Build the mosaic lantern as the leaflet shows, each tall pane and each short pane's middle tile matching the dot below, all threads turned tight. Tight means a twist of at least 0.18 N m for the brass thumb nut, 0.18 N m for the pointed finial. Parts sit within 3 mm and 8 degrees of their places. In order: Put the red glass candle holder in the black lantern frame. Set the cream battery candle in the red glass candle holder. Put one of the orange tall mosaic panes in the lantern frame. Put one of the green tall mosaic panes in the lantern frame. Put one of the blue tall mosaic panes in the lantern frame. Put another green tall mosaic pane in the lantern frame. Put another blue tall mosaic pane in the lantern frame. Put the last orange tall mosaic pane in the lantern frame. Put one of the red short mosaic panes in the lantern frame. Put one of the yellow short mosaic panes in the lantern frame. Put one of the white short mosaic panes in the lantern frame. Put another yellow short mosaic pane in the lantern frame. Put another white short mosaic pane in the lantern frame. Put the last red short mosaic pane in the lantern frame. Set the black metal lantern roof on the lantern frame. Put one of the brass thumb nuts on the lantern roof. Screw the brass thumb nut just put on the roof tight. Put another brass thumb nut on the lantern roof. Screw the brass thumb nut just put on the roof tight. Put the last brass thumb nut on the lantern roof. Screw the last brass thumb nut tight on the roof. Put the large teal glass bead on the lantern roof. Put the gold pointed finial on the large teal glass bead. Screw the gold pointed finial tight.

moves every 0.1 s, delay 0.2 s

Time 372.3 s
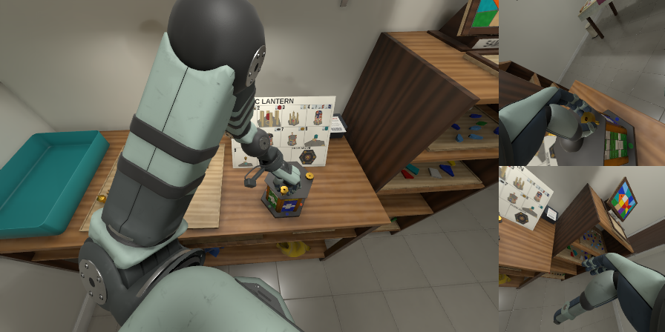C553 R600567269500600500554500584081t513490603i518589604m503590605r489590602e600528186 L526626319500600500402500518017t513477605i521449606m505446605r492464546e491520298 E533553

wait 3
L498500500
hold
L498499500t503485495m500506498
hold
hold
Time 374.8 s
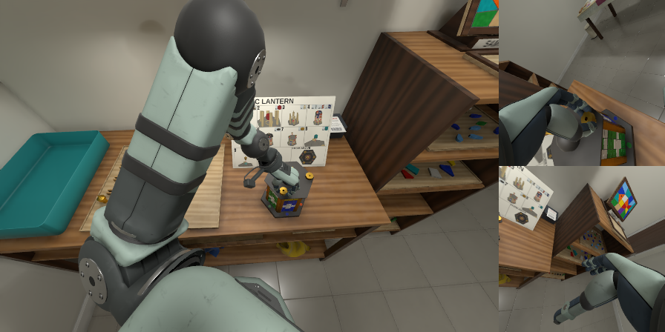C553 R600567269500600500554500584081t513490603i518589604m503590605r489590602e600528186 L526629320500600499402500519017t514477604i521449606m505446605r492464546e492523301 E533553

L499503500m500508497
L499502500
L499501500500502500500
L498501500500513500500
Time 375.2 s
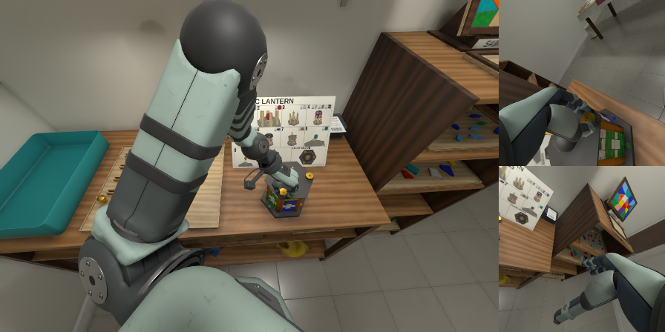C553 R600567269500600500554500584081t513490603i518589604m503590605r489590602e600528186 L526631320500600499402500519016t513477604i520449606m505446605r492464546e492524302 E533553

L498501500500526500500
L498501500500539500500
L497500501500548500500
L497501501500552500500
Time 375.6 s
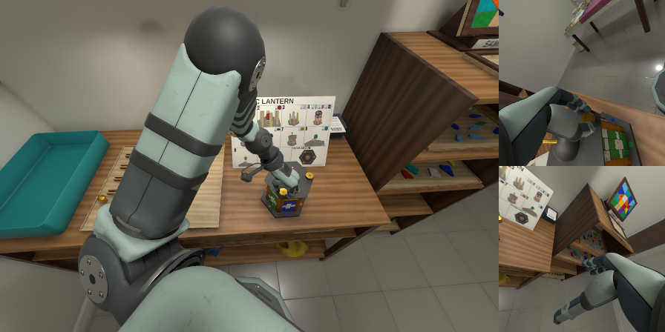C553 R600567269500600500554500584081t513490603i518589604m503590605r489590602e600528186 L526631320500600499415500553016t514476604i520449606m505446605r492464546e492527306 E533553

L497501501500553500500
L497501501500553500500
L497501501500553500500
L498501501500553500500t500484495e519519497
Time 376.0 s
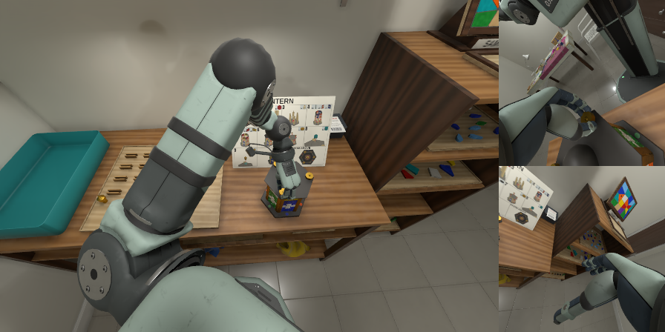C553 R600567269500600500554500584081t513490603i518589604m503590605r489590602e600528186 L525631320500600499479501598016t514476604i520448606m505446606r492464546e498537310 E533553

L498500501500551501500e519512490
L498500501500543501500
L499500500500534500500e519505482
L499500500500518500500
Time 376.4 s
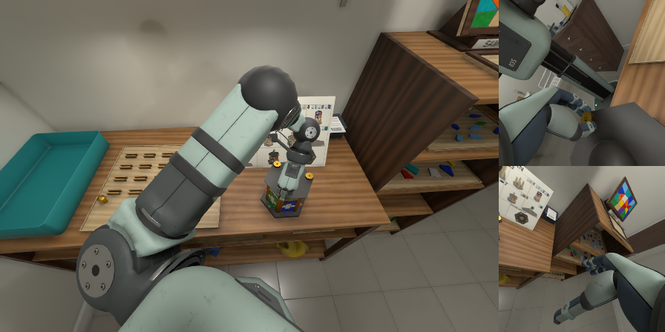C553 R599567269500600500554500584081t513490603i518589604m503590605r489590602e600528186 L525631321499600500552501586016t513476604i520449606m505446606r492464546e507543306 E533553

L498500500500506500500
hold
hold
Lt500488497i499507498m500506498
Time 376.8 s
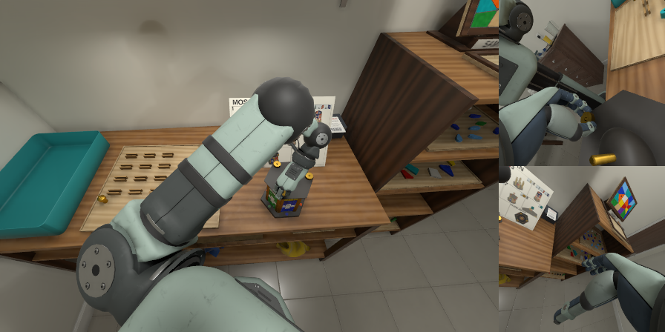C553 R599567269500600500554500584081t513490603i518589604m503590605r489590602e600528186 L525631321499600499565501576016t513476604i520449606m505446606r492464546e510543303 E533553

L498499500t500496499i500502499m500502499
L498498500t501500500i500499500m500499500
L498497500501498500500t501500500
L498496499501486500500t500501500i500499500m500499500
L498496498500473499500i500499500
L498495499500461499500t500503500i500497500m500498500
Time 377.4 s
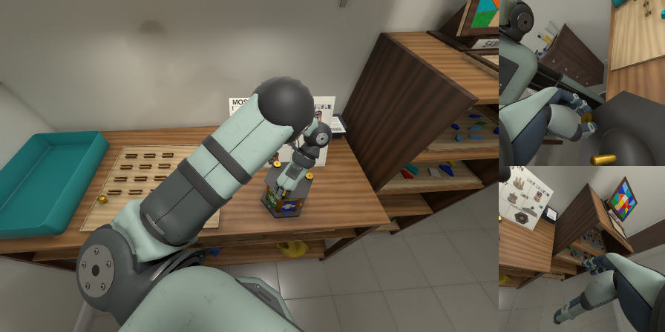C553 R599567269500600500554500584081t513490603i518589604m503590605r489590602e600528186 L525630321498600500562501579020t513478605i521447606m505444606r492464546e508541304 E533553

L498496499500452500500t500506500i499492500m500495500r500501503
L498497498499448500500t500506500i499491500m500494500r500502505
L499498498500448499500t500504500m500496499r500502506
L500498498500447500500t500501500r500501505
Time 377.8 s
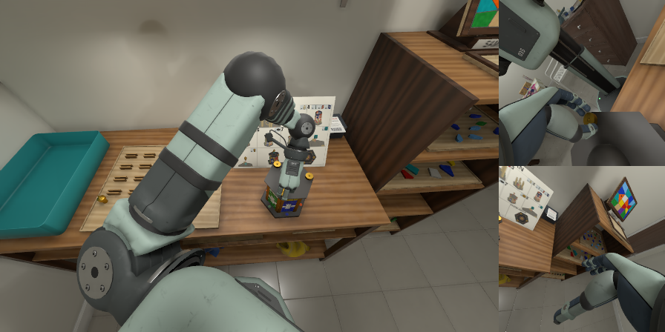C553 R599567269500600500554500584081t513490603i518589604m503590605r489590602e600528185 L525629320499600500502500600028t513482605i520442606m505440606r492465548e495535311 E533553

L500498498500448500500r500500504
L501499499500448500500
L501500499500448500500
L500500499501448500500
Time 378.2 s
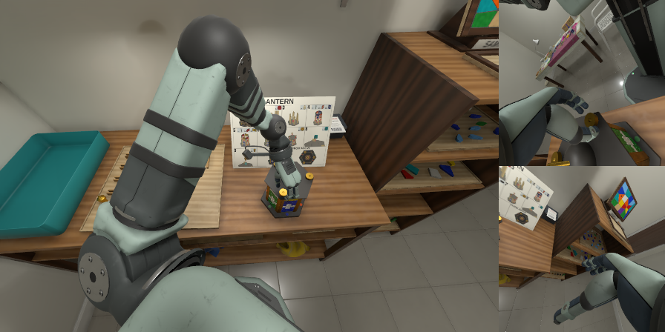C553 R600567269500600500554500584081t513490603i518589604m503590605r489590602e600528186 L526628320499600499429500570034t513484604i520437606m505437605r492466554e485525309 E533553

L500499499501448500500
L501499500501449500500
L502499500501450500500
L501499500501454499500e519491466
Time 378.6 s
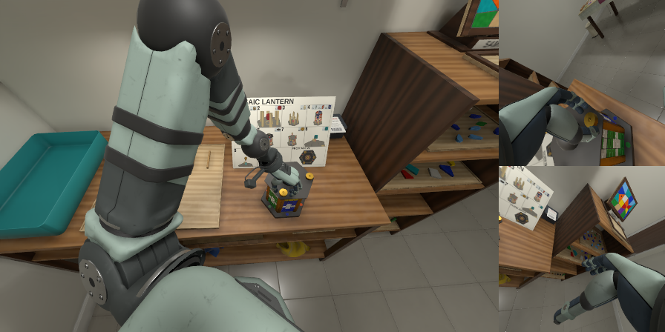C553 R600567269500600500554500584081t513490603i518589604m503590605r489590602e601528186 L526628320500600499400499497034t513484604i520437606m505437605r492466555e484518300 E533553

L501499501501458499500e514494471
L500499501500461500500e517497472
L500500501500460500500e520502473
L500500502500459500500e519506481
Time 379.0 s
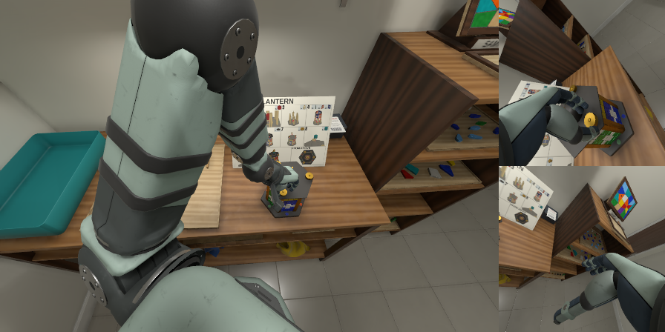C553 R600567269500600500554500584081t513490603i518589604m503590605r489590602e600528186 L527628320500600500424500434034t513484604i520437606m505437605r492466555e492514286 E533553

L500499502500456500500e516509494
L500499502501451500500e514513510
L499500502501448500500e513520526
L498500502500446500500e513525533
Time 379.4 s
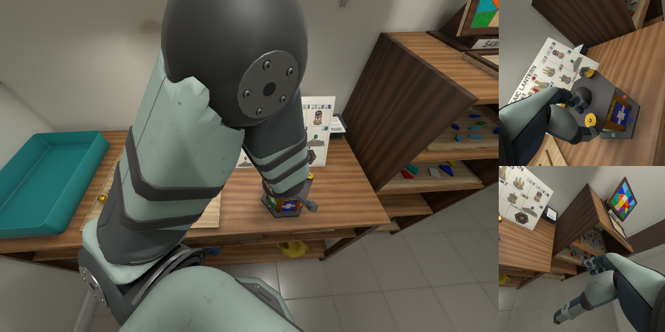C553 R600567269500600500554500584081t513490603i518589604m503590605r489590602e600528186 L527628321500600500479500402034t513484604i520437606m505437605r492466555e499518283 E533553

L497501502500447500500e515529529
L497502501500447500500
L497504500500452500500
L497505499500461501500
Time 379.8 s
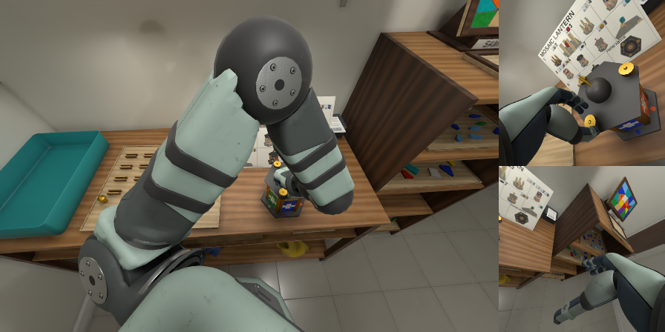C553 R600567269500600500554500584081t513490603i518589604m503590605r489590602e600527186 L527629322501600500557500418034t513484604i520437606m505437605r492466555e504529295 E533553

L497504499500476501500
L498501500500490500500
hold
hold
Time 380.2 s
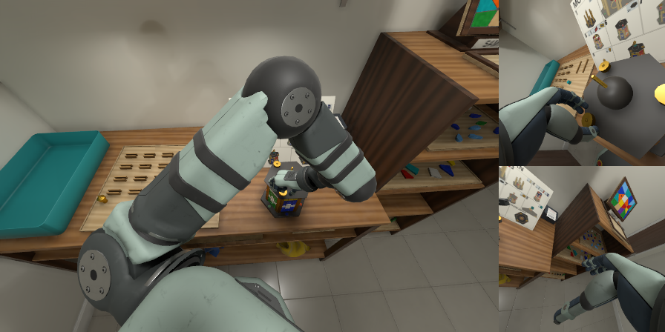C553 R599567269500600500554500584081t513490603i518589604m503590605r489590602e600527186 L526630322499600501589501455034t513484604i520437606m505437605r492466555e508535297 E533553

hold
hold
L498501497500505500500t500498500i500504500m500502500
L498502496499508500500t500494500i500506500m500505500
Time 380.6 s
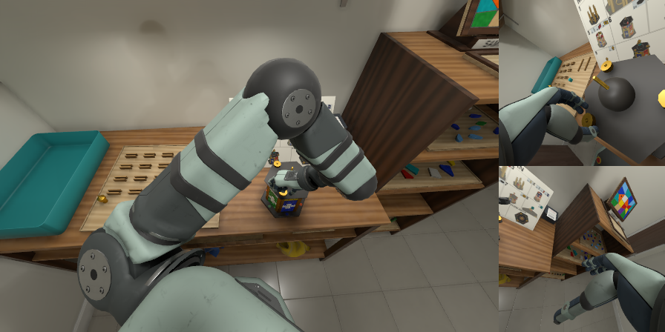C553 R599567269500600500554500584081t513490603i518589604m503590605r489590602e600527186 L526630322500600501590501455034t513484604i520437606m505437605r492466555e508535297 E533553

L498501497499506500500t500494500i500506499m500508500
L498501499500504500500i500507499m500505500
Lt500496500i500505500m500505500
L499500499500502500500t500498500i500499500m501500500
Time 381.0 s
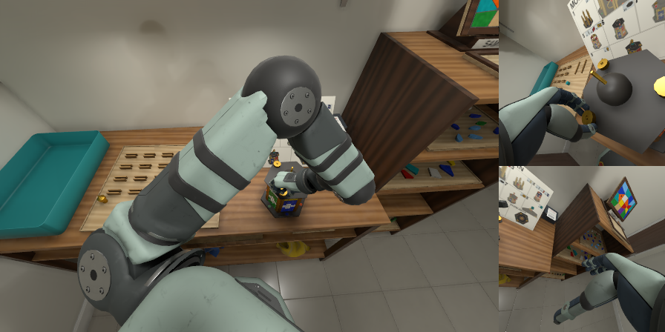C553 R599567269500600500554500584081t513490603i518589604m503590605r489590602e600528186 L526631321499600500585500447022t513479605i520444605m505444605r492466555e508534297 E533553

L499499499500503500500t500495499i500501499m500502499
L499500499500505500500t501490497i499504498m500505498r500500498
L499500500500515500500t501486496i499507498m499507497
L498499500500527499500t500490497i499505499m500506498r500500497
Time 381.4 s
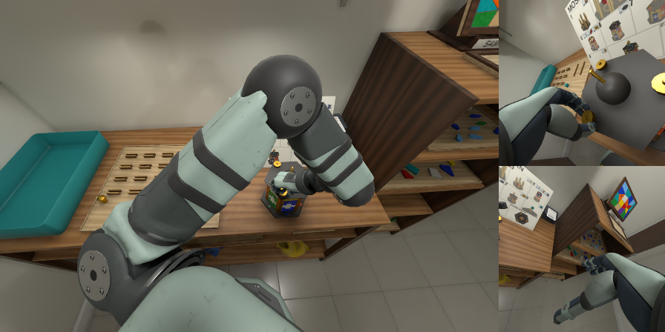C553 R600567269500600500554500584081t513490603i518589604m503590605r489590602e600527186 L526631321499600500582501443019t513477604i520445605m505444605r492466555e508533296 E533553

L498499500500538499500i499505499m500506498e487488503
L499499500500547500500r500500498
L499499500500551500500t499490497r500500498
L499499499500552500500t500488497i500506499m500506498r500500498e476487511
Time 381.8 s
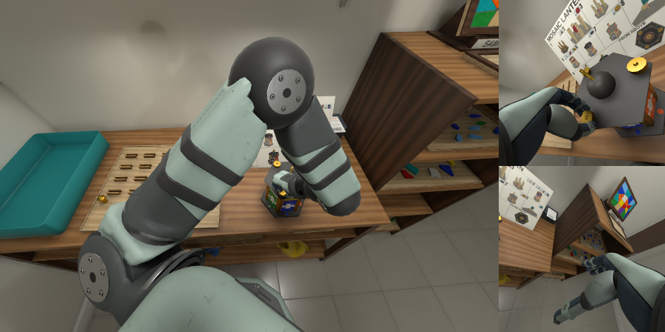C553 R599567269500600500554500584081t513490603i518589604m503590605r489590602e600527186 L526631321499600500540500408018t514476604i519446605m505445605r492466552e503528296 E533553

L499500499500551499500t500486496m500507498r500500498
L499500499500549499500t500485495i499507498m500508497r500500498
L499499499500544500500r500499498e454498530
L499500499500540500500
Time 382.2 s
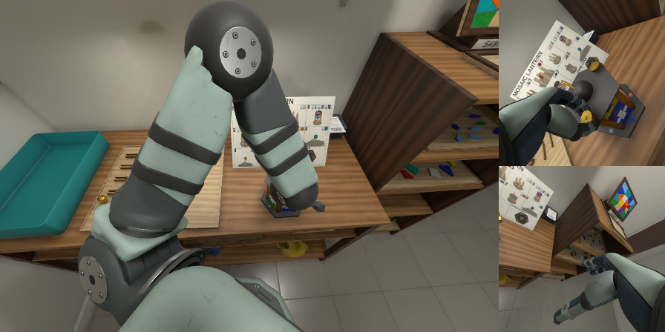C553 R600567269500600500554500584081t513490603i518589604m503590605r489590602e600528186 L526631320500600500463500407017t514476604i520446605m505445605r492466549e489523304 E533553

L499500498500538500500
L498499498500537500500
L498500498500537500500r499499499
L498500498500540500500
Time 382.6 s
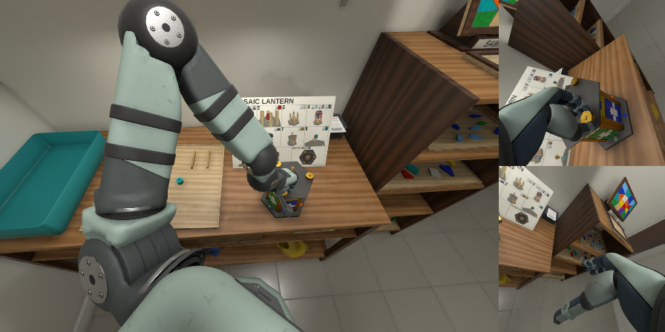C553 R600567269500600500554500584081t513490603i518589604m503590605r489590602e600528185 L526631320500600501418500443017t513476604i520446605m505445605r492465548e464527318 E533553

L498499498500545500500
L498500498500549500500
L499500498500551500500
L499500498500551500500
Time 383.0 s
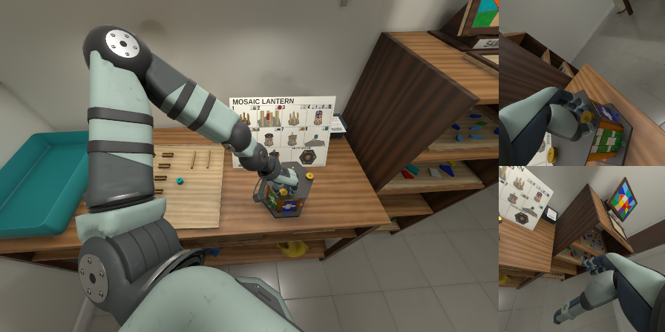C553 R600567269500600500554500584081t513490603i518589604m503590605r489590602e601528185 L526631320500600501400500506017t513475604i520446605m505445605r491464547e448536324 E533553

L498499498500552500500
L498499498500552500500
L498500498500551501500
L498499498500552501500
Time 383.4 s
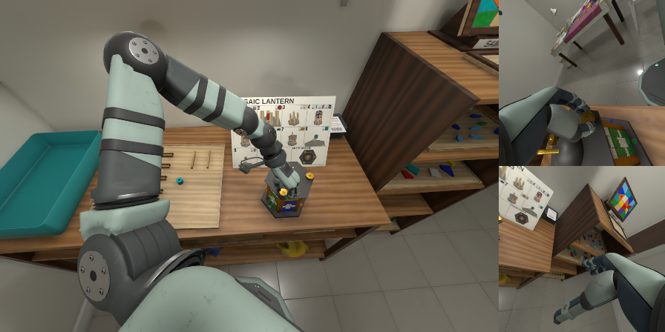C553 R600567269500600500554500584081t513490603i518589604m503590605r489590602e600527185 L526631320501600500434500575017t513476604i520447605m505445605r491464547e458537325 E533553

L498499498499552500500
L498499498499551500500
L498499498500551500500
L498499497501548500500
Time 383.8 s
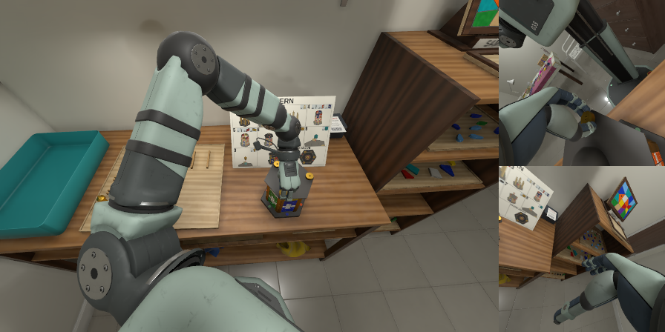C553 R599567269500600500554500584081t513490603i518589604m503590605r489590602e600527185 L525631320501600499507501600017t513476604i519447605m505446605r491464547e481536319 E533553

L498499497501541500500
L498499498500529500500
L498499498500514500500t498484496i500505499m499506498
hold
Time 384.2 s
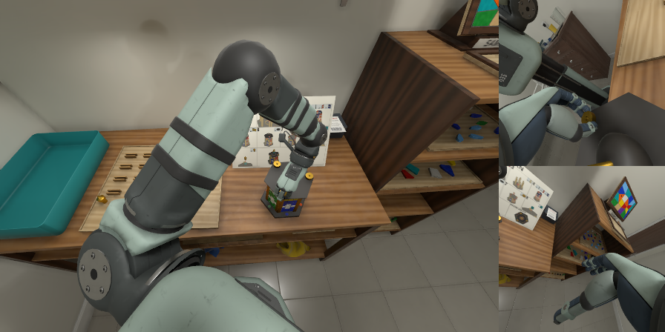C553 R599567269500600500554500584081t513490603i518589604m503590605r489590602e600527185 L525631320500600499563500578018t515477604i519447605m505447604r491464547e500534306 E533553

Lt497483495m500505498
L498499498
Lt499489497i499502499m500503499
L498498498t500498500i500501500m499501500
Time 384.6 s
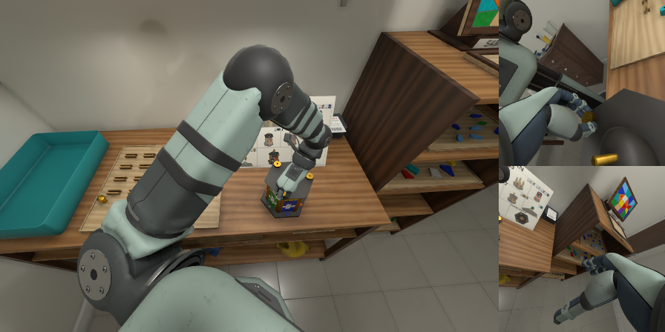C553 R599567269500600500554500584081t513490603i518589604m503590605r489590602e600527185 L526631320500600499566500575018t514477604i520448605m505447605r491464547e501534305 E533553

L498497498t501501500i500499500m499500500
L498497498
L498497499500494500500t500500499i500499500m500499500
L498496499500483500500i500498500m500498500
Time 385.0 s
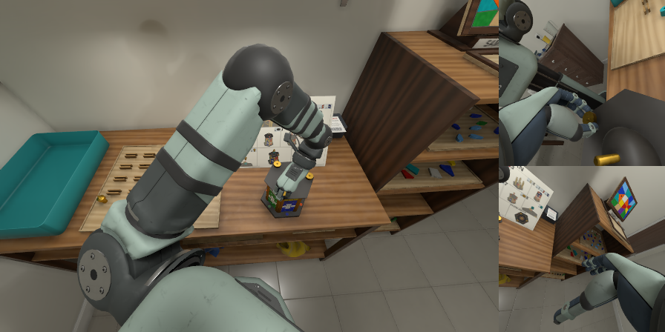C553 R599567269500600500554500584081t513490603i518589604m503590605r489590602e600528185 L526630320500600499566500575021t515480605i520447605m504446605r491464547e501534305 E533553

L498496500500470500500t500502500i500496500m500495500
L497496500500459500500t499506500i500492500m500493500r500501503
L497496500500452500500t498505500m501494500r500501504
L498497500500450500500t498502500m501496500r501501504
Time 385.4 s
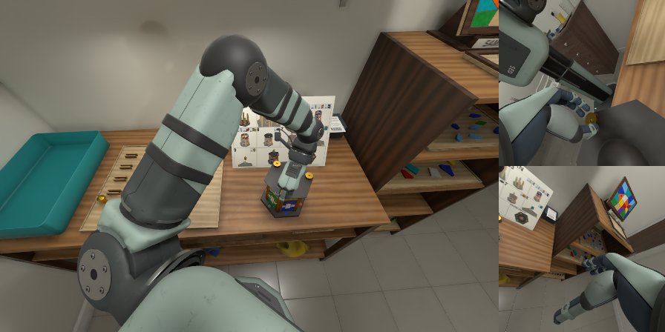C553 R599567269500600500554500584081t513490603i518589604m503590605r489590602e600527186 L525629320500600500529500596028t514483604i520442605m504442605r491465548e488534315 E533553

L500498499500451500500i500498500r501501505
L500499498500451500500r500501504
L500499499500451500500t500499500r500500503
L500499499500451500500
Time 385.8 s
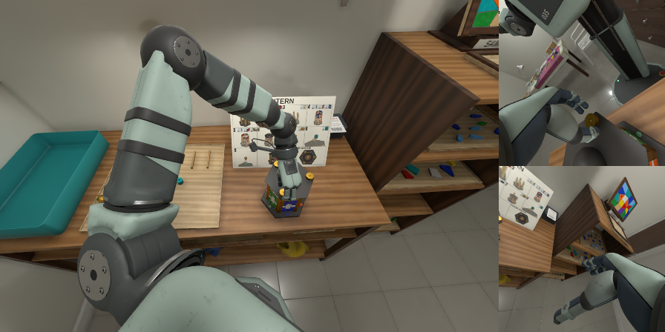C553 R600567269500600500554500584081t513490603i518589604m503590605r489590602e600528185 L526628320500600500453500588034t513485604i520438605m505438605r492466554e465535323 E533553

L500499499500450500500r500500501
L500499499501450500500
L500500499501451500500
L501500500500450500500
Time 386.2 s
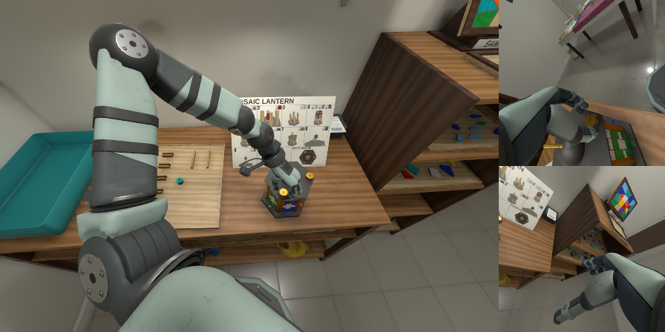C553 R600567269500600500554500584081t513490603i518589604m503590605r489590602e601528186 L526628319500600500405500531034t513484604i520438605m505438605r492466555e450534322 E533553

L501499500500452500500
L501499500501456500500
L501499500501459500500
L501499500501461499500
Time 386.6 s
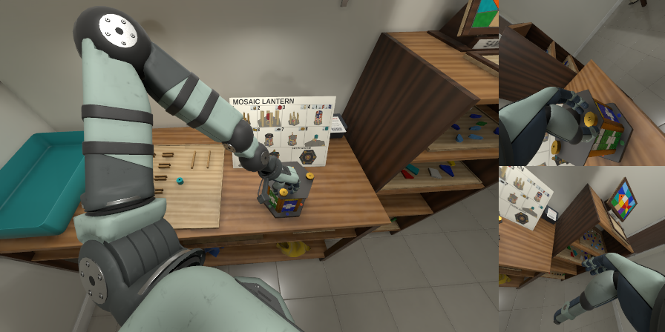C553 R600567269500600500554500584081t513490603i518589604m503590605r489590602e601527186 L526628320499600500408499460034t513484604i520438605m505438605r492466555e457526317 E533553

L500499500500462499500
L500499500500462500500
L500499500500457500500
L500500500500453499500e548504465
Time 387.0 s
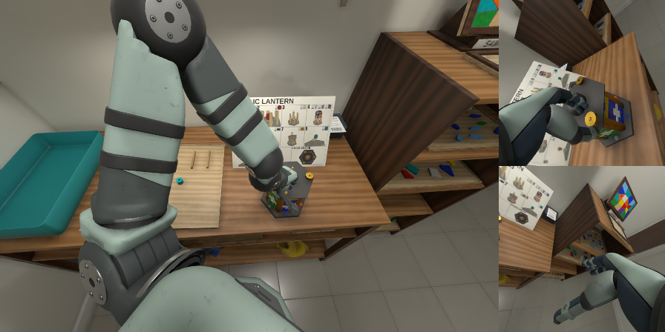C553 R600567269500600500554500584081t513490603i518589604m503590605r489590602e600527186 L526628320499600500445500417034t513484604i520438605m505438605r492466555e482518302 E533553

L499500501500451499500
L498500501500450500500
L498500501500450500500e522519503
L498500500500450500500
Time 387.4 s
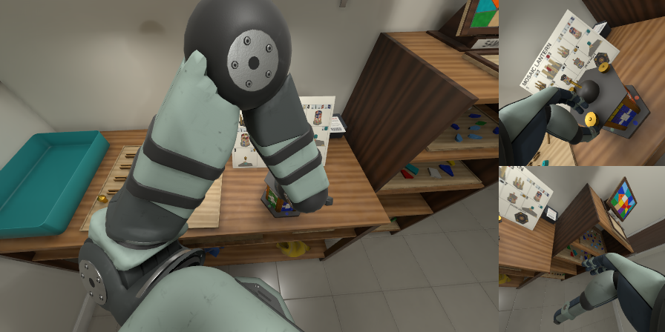C553 R600567269500600500554500584081t513490603i518589604m503590605r489590602e600527186 L526628321499600500516500401034t513484604i520438605m505438605r492466555e499521290 E533553

L497501500500449500500
L498502499500451500500
L498504499500458500500
L498505499500467500500
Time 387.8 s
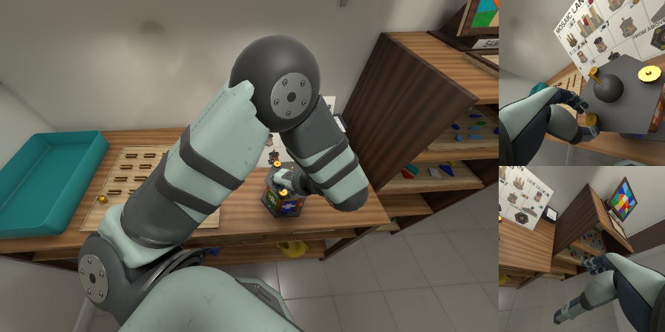C553 R600567269500600500554500584081t513490603i518589604m503590605r489590602e600527186 L526629321500600500580500440034t513484604i520438605m505438605r492466555e506531294 E533553

L498503499500482500500
L498501500500494500500
hold
hold
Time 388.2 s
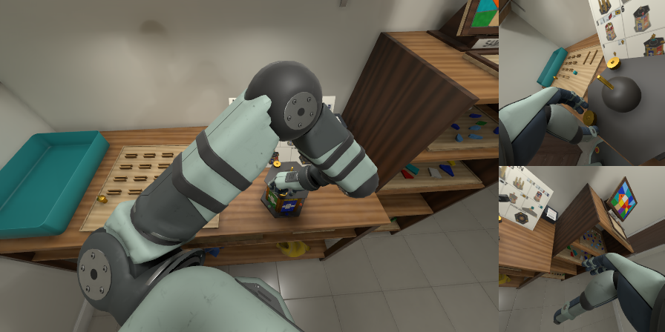C553 R599567269500600500554500584081t513490603i518589604m503590605r489590602e600527186 L526630320500600500595500468034t513484604i520438605m505438605r492466555e509536297 E533553

hold
hold
L499500500499497500500t500499500i500501500m500501500
L499501500499495500500t500495500i500504500m500505500
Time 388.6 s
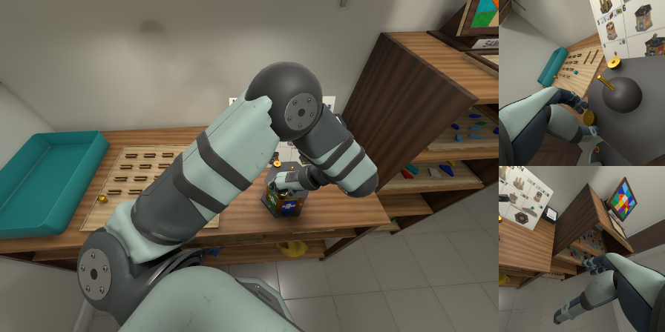C553 R599567269500600500554500584081t513490603i518589604m503590605r489590602e600528186 L526630321500600500595500468034t513484604i520438605m505438605r492466555e509536297 E533553

Lt500492500i500508500m500508500
L498501499500500500500t500495500i500504500m500505500
L498501499500502500500t500496500i500505500m500505500
L498500499500502500500t500499500i499501500m500501500
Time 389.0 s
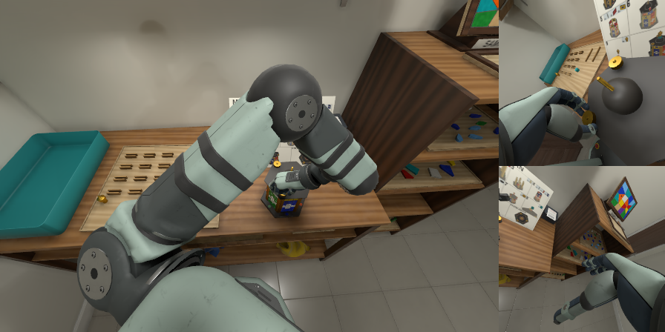C553 R599567269500600500554500584081t513490603i518589604m503590605r489590602e600527186 L526631321499600499596500472022t513478605i520444605m505444605r492466555e509537298 E533553

L499500500500502500500t500494498i499502499m500502499r500500499
L499500500500505500500t501490497i499504499m500504498r500500497
L499500500500515500500t501489497i499505499m500505498
L499499500500527500500t501489497i500506499m500506498r500500498
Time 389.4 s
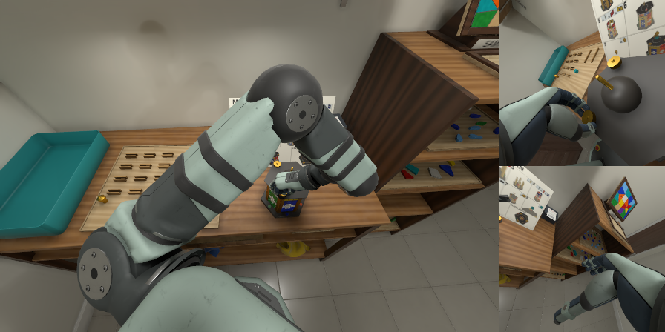C553 R599567269500600500554500584081t513490603i518589604m503590605r489590602e600527186 L526631321499600499595501468020t513477604i520444605m505445605r492466554e509536297 E533553

L498499500500539499500r500500498e491486496
L499500500500547499500t500489497r500500498e487484500
L500500500500550500500t500487497i499506498r500500498
L500499500500551500500t501486496i499507498m500506498r500500498
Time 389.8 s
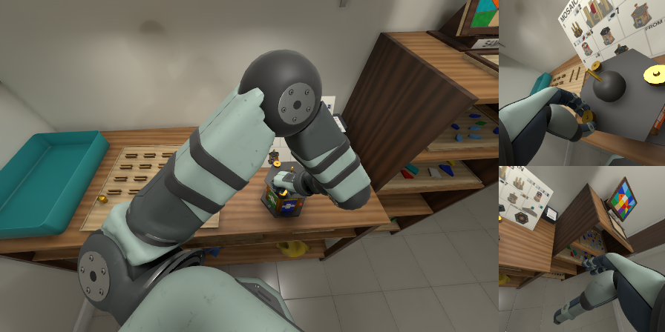C553 R599567269500600500554500584081t513490603i518589604m503590605r489590602e600528186 L526631321499600499563500423019t513477604i520445605m505446605r492466551e505530296 E533553

L500499499500551499500t502484495m500507497r500499498
L500500499500551499500i499507498r500499498e473488515
L500500499500549499500r500499498
L500500499500547499500
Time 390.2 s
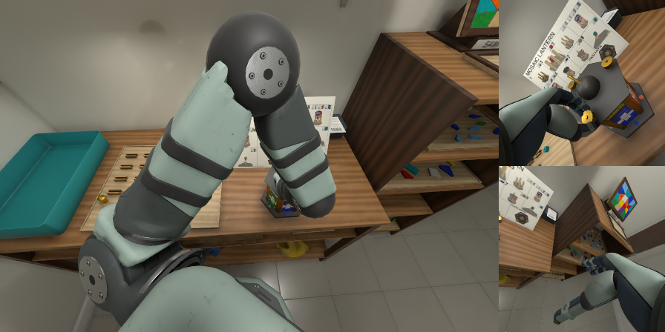C553 R600567269500600500554500584081t513490603i518589604m503590605r489590602e600528186 L526631321499600500490500401018t512476604i520445605m506445605r492465549e496523298 E533553

L500499499500543500500e451501534
L500499498500539500500
L499500498500537500500
L499500498500538500500
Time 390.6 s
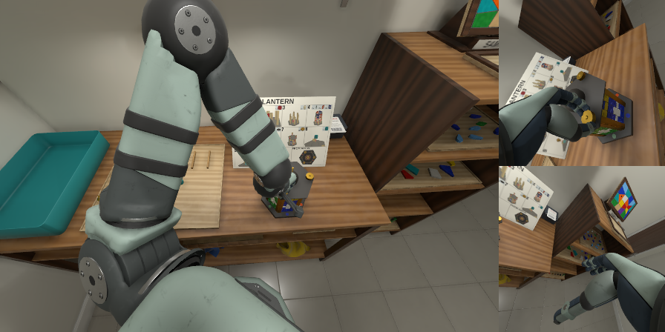C553 R600567269500600500554500584081t513490603i518589604m503590605r489590602e601528186 L527631320499600501431500427018t512476604i520445605m506445605r492465547e475523311 E533553

L499500498500538500500
L499500497500541500500
L499500497500546500500
L499500497500550500500
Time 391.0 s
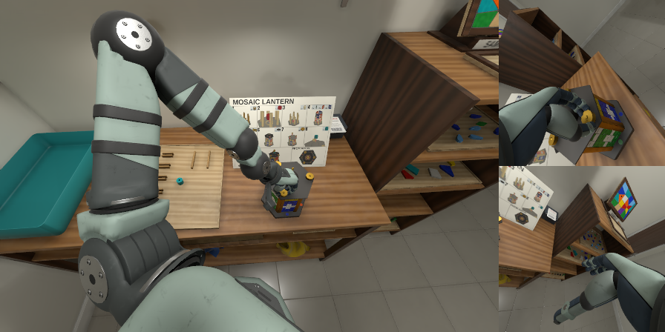C553 R600567269500600500554500584081t513490603i518589604m503590605r489590602e601528185 L527631320500600501403500478018t512476604i520445605m506445605r492465547e453532322 E533553

L499500497500551500500
L499500497500551500500
L498500497500552501500
L498500497500551501500
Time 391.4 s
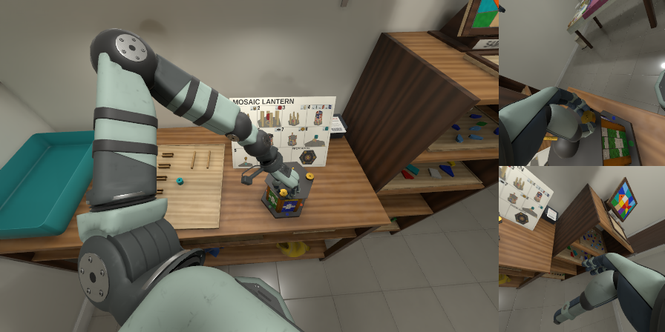C553 R600567269500600500554500584081t513490603i518589604m503590605r489590602e601528185 L526631320501600501414501552018t512476604i520445605m506445605r492465547e453537324 E533553

L498500497500551501500
L498500497500551501500
L497500497500552501500
L497499498500551501500
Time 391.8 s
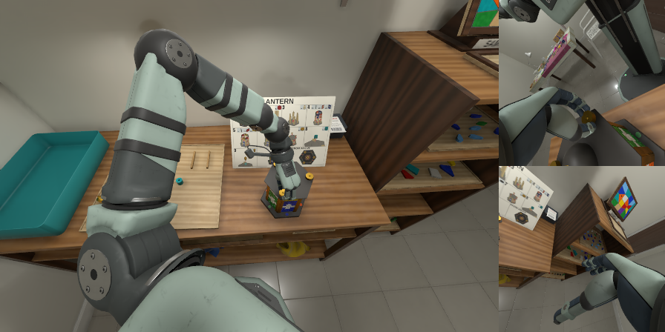C553 R599567269500600500554500584081t513490603i518589604m503590605r489590602e600528185 L526631320502600500477501597018t512477604i520446605m506446604r492465547e472536322 E533553

L498499498501551501500
L498500497501548500500t504484495m499507498r500499499
L498499498501540500500
L498499499501529501500
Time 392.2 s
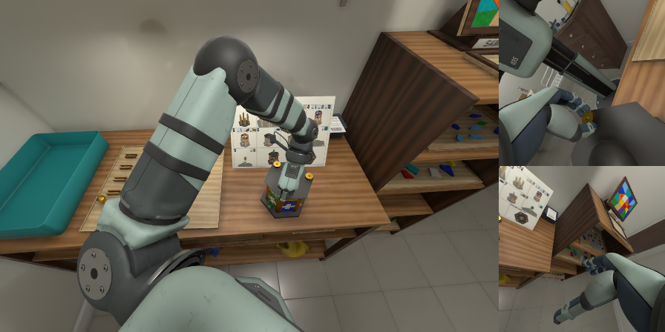C553 R599567269500600500554500584081t513490603i518589604m503590605r489590602e600528185 L525631320502600499550500587018t513477604i520446605m505447604r492465547e495535310 E533553

L498499499501514501500t500483495m500504498
hold
hold
hold
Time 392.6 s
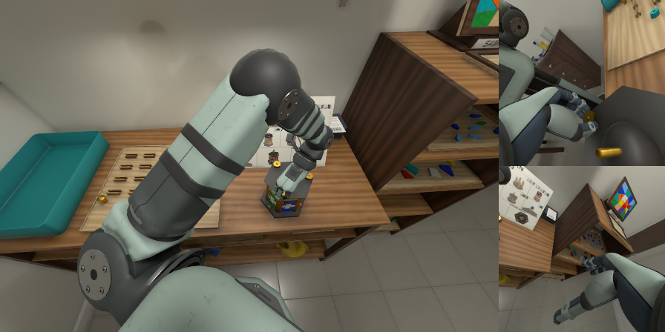C553 R599567269500600500554500584081t513490603i518589604m503590605r489590602e600527186 L525631320501600498571501570018t515478604i520446605m505448604r492464546e503535303 E533553

Lt500490497i499504499m500502499
L498498498t500498500i500501500m500501500
L498497499t500501500i500499500m500499500
L498497499501498500500
L498496499501487500500t500500499i500499500m500499500
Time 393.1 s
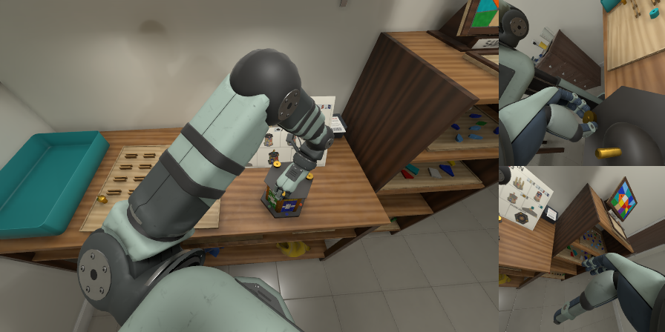C553 R599567269500600500554500584081t513490603i518589604m503590605r489590602e600528185 L525631320501600498571501570020t515479605i520446605m505447605r492464546e503534303 E533553

L498496499501473501500i500498500m500498500
L498496500500460500500t501503500i500495500m500496500
L498496501500451500500t499505500i500494500m500492500r500501504
L498497500500447500500t499504500i500495500r500502505
